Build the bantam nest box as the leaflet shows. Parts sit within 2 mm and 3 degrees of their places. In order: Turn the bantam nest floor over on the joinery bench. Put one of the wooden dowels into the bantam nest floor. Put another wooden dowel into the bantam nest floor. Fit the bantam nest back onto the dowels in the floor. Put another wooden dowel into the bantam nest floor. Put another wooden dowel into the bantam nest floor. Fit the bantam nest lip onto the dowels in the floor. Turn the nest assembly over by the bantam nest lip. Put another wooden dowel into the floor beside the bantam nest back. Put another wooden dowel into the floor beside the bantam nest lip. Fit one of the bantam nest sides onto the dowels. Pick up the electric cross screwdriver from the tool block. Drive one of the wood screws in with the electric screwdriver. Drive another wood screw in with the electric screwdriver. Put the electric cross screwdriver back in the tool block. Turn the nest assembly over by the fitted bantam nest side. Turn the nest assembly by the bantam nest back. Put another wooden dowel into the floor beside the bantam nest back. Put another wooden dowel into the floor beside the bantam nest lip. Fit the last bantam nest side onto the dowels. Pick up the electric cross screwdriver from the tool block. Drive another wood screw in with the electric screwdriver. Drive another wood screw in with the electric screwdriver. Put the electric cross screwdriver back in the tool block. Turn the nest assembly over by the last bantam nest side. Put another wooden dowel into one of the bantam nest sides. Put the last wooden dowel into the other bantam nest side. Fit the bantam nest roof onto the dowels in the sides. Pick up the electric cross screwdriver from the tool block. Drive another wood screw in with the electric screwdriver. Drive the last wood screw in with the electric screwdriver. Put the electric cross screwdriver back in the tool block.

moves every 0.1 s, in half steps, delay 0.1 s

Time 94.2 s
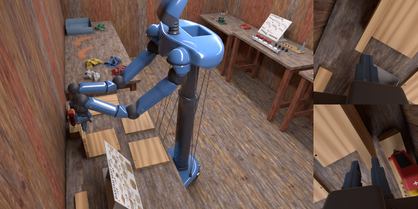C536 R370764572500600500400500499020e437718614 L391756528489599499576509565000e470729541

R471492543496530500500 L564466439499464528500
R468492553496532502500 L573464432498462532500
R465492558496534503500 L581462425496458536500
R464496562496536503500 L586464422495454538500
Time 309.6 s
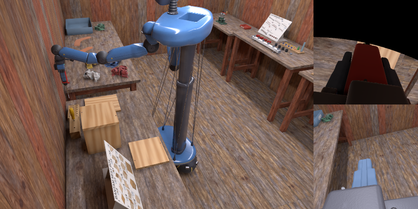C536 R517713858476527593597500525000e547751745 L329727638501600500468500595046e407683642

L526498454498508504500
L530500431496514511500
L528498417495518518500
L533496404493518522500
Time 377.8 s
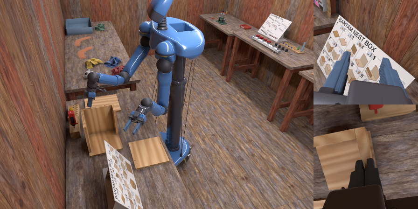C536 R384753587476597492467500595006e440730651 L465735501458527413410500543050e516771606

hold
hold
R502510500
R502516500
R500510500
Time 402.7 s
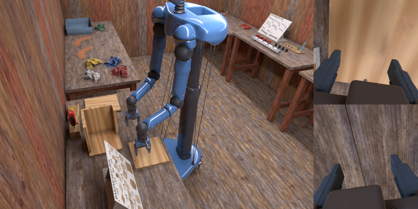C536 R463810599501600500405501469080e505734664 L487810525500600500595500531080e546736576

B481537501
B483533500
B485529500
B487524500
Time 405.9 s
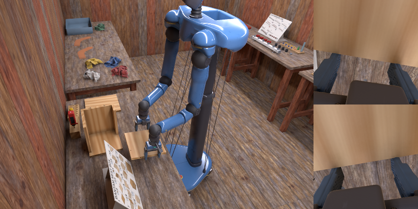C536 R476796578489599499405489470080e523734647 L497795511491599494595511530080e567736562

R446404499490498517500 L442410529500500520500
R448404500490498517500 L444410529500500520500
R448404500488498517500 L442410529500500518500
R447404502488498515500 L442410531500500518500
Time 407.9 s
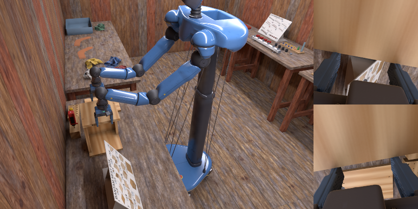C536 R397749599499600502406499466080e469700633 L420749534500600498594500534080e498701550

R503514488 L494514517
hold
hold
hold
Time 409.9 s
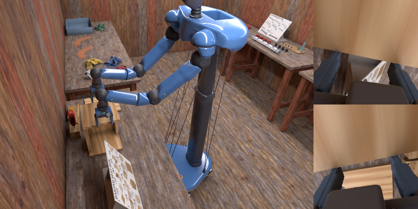C536 R399752601495600501406496466080e472705635 L422752536497600497594504534080e502706551

R508496487491500507500 L496494514501500510500
R510498487
L498494516
hold
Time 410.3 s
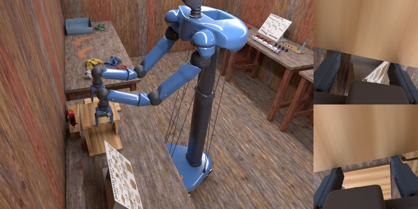C536 R399752601492600499406492466080e474708636 L422752536493600496594508533080e503708552

hold
hold
R504496484 L496496514
R504496484 L496496514
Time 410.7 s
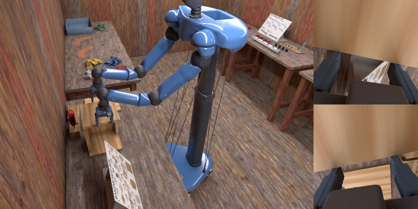C536 R399752601492600499406492466080e474708636 L422752536493600496594508534080e503708552

R506498487 L496498514
R508500487 L496500516
R508504487 L496502516
R506504487 L496504516
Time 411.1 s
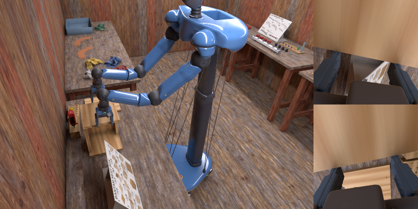C536 R398753601492600499406492466080e474708636 L422753536493600496594508534080e503708552

R506504487 L496504514
R506502487 L496502514
R506502487
hold
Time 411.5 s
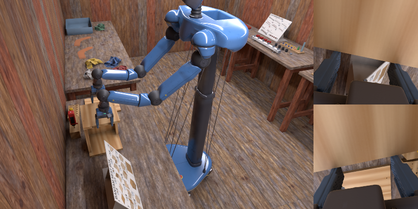C536 R398754601492600499406492466080e474708636 L422754536493600496594508534080e504708552

hold
R506510487 L496504514
R506516487 L496512514
R506514487
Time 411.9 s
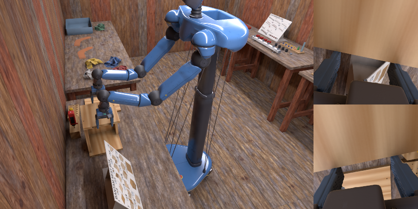C536 R398754601491600499406492466080e474708636 L422756536493600496594508534080e504708552

hold
R503506492 L497500508
R502500500 L500496500
R497494510 L503494490
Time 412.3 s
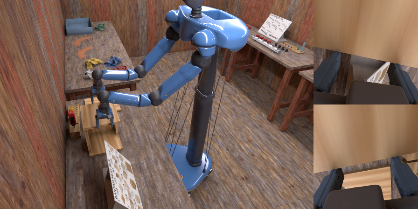C536 R398755601492600498406492466080e474708637 L422755536492600497594508534080e504708552

R494492519 L508494481
R496494514 L508496487
R501496506
hold
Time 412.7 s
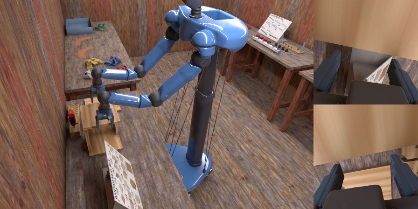C536 R397754603492600497406492466080e474708638 L423755533492600498594508534080e505709550

hold
hold
L500500498
R500486500 L502488498
R504462500 L504464500
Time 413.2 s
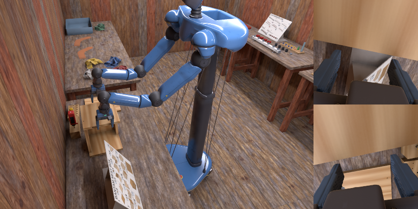C536 R398754604492600497406492466080e474708638 L423755533492600498594508534080e505709550

R513452494500502500460 L500454500504494502460
R525460481498502500460 L495460495510482503460
R541474463497502496460 L489472491518470504460
R556486442495502493500 L482484486523460507460
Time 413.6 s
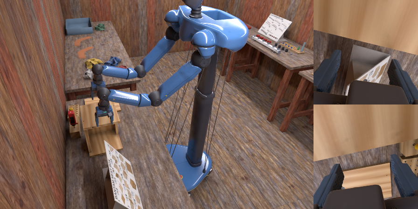C536 R400746602492600497406491467080e474708637 L422747533491600501591508540075e504707549

R569496428493502493460 L478492481527456507460
R583500420491502493460 L478494483527458507460
R591500413491502493460 L485496488520470504460
R593502413491502493500 L495498495508486503500
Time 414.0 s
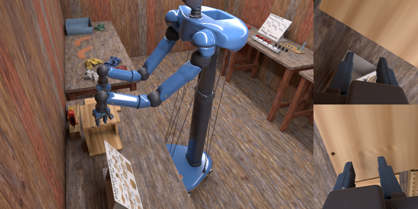C536 R418744584497600491405495469040e483713631 L417745529483597517572501570029e502704542

R595500413491502493500
R597500415489502491500
R593500419489502493500
R586502426491502495500
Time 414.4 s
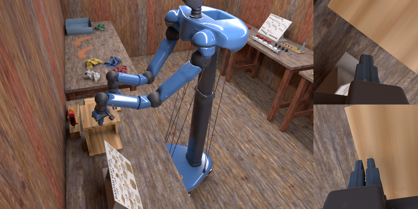C536 R439744565503599483404498471000e493716625 L417744529481597518569500572000e503704542

R577500435491502495500
R563498445493500495500
R550498458493500495500
R538498468
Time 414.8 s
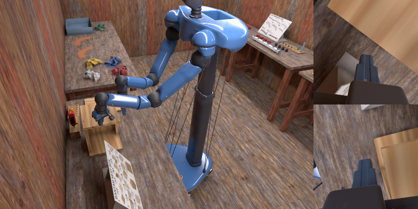C536 R455744551506597478404499472000e499717622 L417744529481597518570500572000e503704542

R525500481496500498500
R511500491
hold
hold
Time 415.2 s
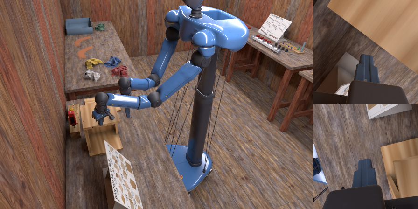C536 R459744548507597475404500473000e500717621 L417744529481597518570500572000e503704542

hold
hold
hold
L500498502
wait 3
B502497498
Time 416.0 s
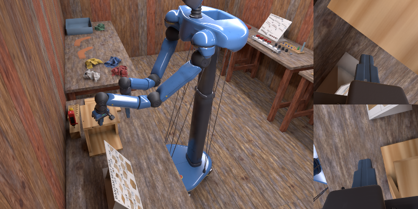C536 R459744548507597475404500473000e500717621 L417744529481597518570500572000e502704542

B507491491
B513482482
B518474473
B522468467
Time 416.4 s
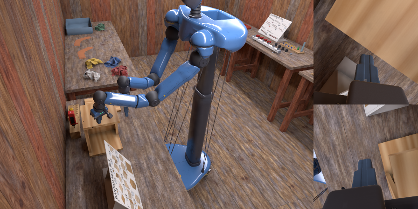C536 R455744552506597476403500475000e496717626 L412744535481596519572500570000e496704547

B525464464
B525464464
B523466466
B519472470
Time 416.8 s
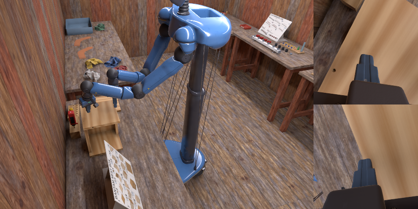C536 R429745582504597474401501487000e479717650 L384745569484597520579500561000e469704572

B515479477
B509488487
L506498494
hold
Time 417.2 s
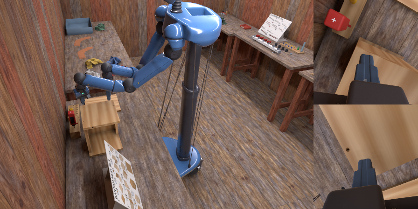C536 R419744597502596474400501493000e474717659 L373744587486597521583500556000e461704581

hold
hold
hold
hold
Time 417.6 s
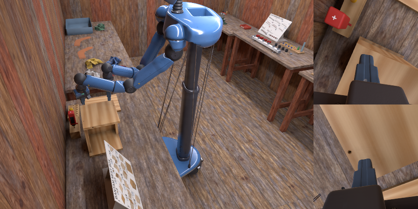C536 R420744594502597475400500493000e475717658 L375744584485596522583500556000e461704580

hold
hold
hold
hold
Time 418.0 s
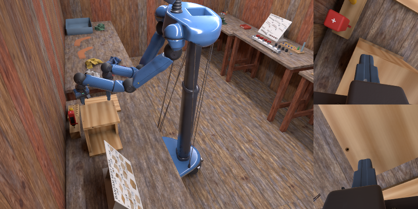C536 R419744595502597474400500493000e475717659 L374744586485597521583500556000e461704581

R504508500 L504508498
R504518504 L504518502
R502524506 L504524502
R500522504 L502522502
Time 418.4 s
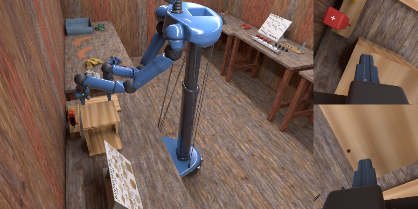C536 R420747595502597474400500493000e476719660 L375747585485597522583500556000e462706581

R500514500 L500512500
hold
hold
hold
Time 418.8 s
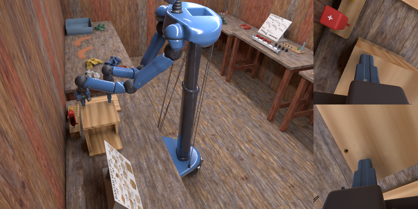C536 R420750595502597474400500493000e476719660 L375749585485597521583500556000e462706581

R498498500 L498500500
R496500500 L496502502
R498508500 L496510502
R500518500 L500518500
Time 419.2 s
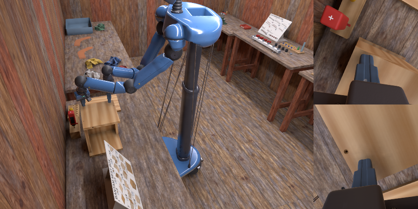C536 R420750595502597474400500493000e476719660 L374750585485597521583500556000e462705581

R500522500 L500522500
R500520500 L502524500
R500528500 L500530500
R500532500 L500536500
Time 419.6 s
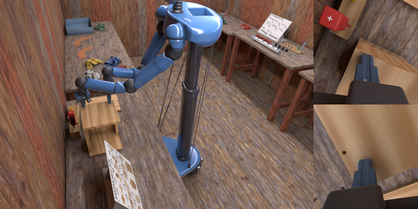C536 R420752595501596474400499493000e476719660 L374752585484596521583502556000e462705581

R500536500 L500538498
R500540500 L500542498
L500544498
hold
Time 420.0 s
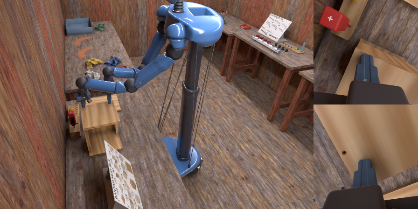C536 R420752595500596473400498493000e476719660 L374752585483596521583503556000e462705581

hold
R500514500 L500526498
R500490500503500494540 L500508498
R496468502502504496540 L502484498
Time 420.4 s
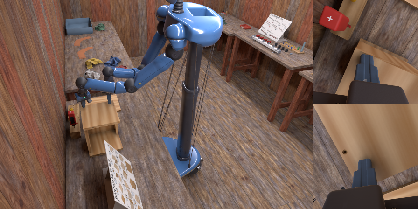C536 R420752596501597474400499493000e476719660 L374752585484596521583501556000e462705581

R491452511500508498540 L502462498
R487456531500516498540 L508450497500498502500
R478466552500524498540 L514452495500494504500
R466480573500530496500 L519460484501490508500
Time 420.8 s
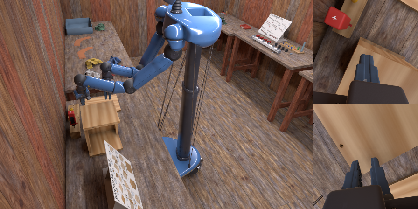C536 R416743602500597474400501505033e474719662 L375744584483596521582501558000e462706580

R453490590502534496500 L522466474501486510500
R446498601502536496500 L527470466501482512500
R445502609502536496500 L531470461501478514500
R447504615504536496500 L537470457499476516500
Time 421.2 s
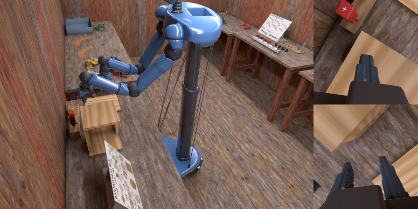C536 R405742624496597475405505532045e471720671 L381736577471594519572508569000e470713578

R450504617504536498500 L544468454500474518500
R454504616502534498500 L548468448502472520500
R454504618504534498500 L549468444502470520500
R456504618504536498500 L551470440500468522500
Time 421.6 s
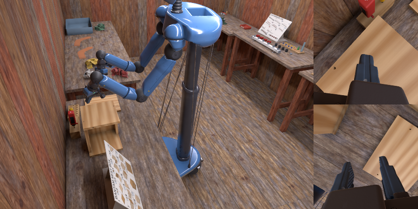C536 R394743650493597479417506556045e467721681 L392729566454588511554518582000e482722576

R456502620504536498500 L553470437500468522500
R460500622504534496500 L553470435500466522500
R464498621504534496500 L555472435500466524500
R468498621504534496500 L557472435500466524500
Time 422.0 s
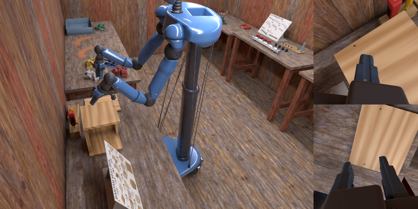C536 R384743677490598483436507576045e463719692 L403722551438578497527525593000e496729575

R470498623504534496500 L557470435502466524500
R472494625506534498500 L557472435502466524500
R474494625506536496500 L559474433500466524500
R476494624504536496500 L559474433500466524500
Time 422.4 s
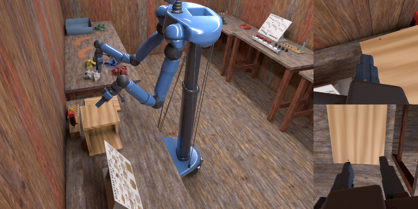C536 R378742705490599488459507591045e457714702 L417716536427566480497526596000e509733576

R478492624504534498500 L559474433500464524500
R480490626504534500500 L561474433500464524500
R482490626504534500500 L561474435500466524500
R484490626504534500500 L563474435500466524500
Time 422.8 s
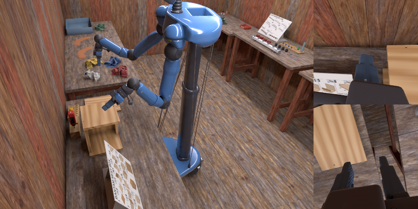C536 R374740733490599493484505599045e452707715 L430710522424552460467522592000e519735580

R486490626504534502500 L563474433500464524500
R490490619504534504500 L563476433500464522500
R491488613504532504500 L563478435500466522500
R492488601504528504500 L559478437500468522500
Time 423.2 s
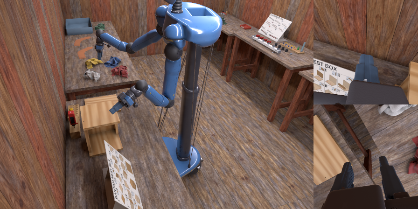C536 R371738760487599499510503599045e449697727 L444704507430539441441514579000e526736584

R495490585504524504500 L555482443500470520500
R497492562504518504500 L548484452500474518500
R498494546504514504500 L542486456499478516500
R499494538504512504500 L535488465501482512500
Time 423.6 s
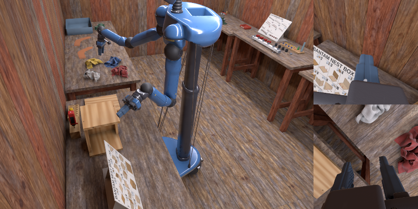C536 R370736775485599503525501597045e448690734 L455700496438529427425504566000e528736586

R499494532502510504500 L528492472501484510500
R500496520 L515494485
R501500506
hold
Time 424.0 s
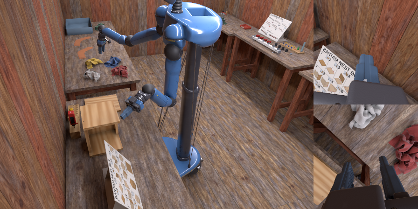C536 R370736780483599505529500596045e448688736 L459699492442527423420500560000e528736586

hold
hold
hold
B500500503
B500500511
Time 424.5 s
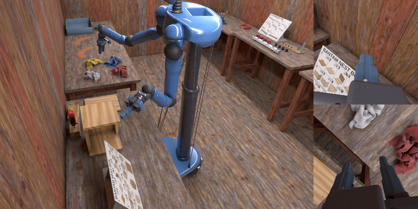C536 R370736780484599505529500596045e448688736 L459699492442527423420500560000e528736586

B500500524
B500500537
B500499548
B500500558
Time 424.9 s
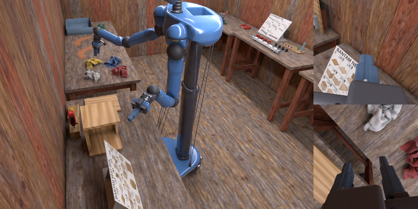C536 R356736761483599503518500598045e438688726 L476699484450527417414500552000e535736584

B500500565
L502500498 B500500569
B499499573
B499500574
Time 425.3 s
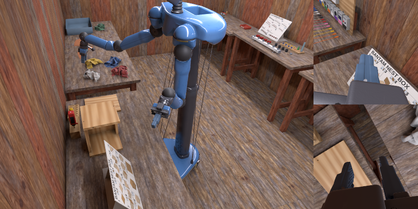C536 R336736718483599499497500600045e424688702 L511699473469527409405500532000e548736584

B500500572
B500500568
B500500562
B500500554
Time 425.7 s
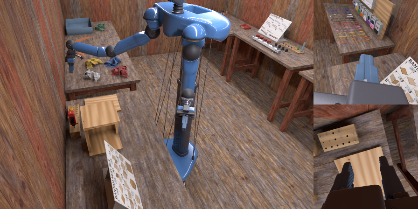C536 R325736673483599496476500597045e414688675 L548699470489527404401500511000e560736586

B500500544
B500500533
B500500520
B500500508
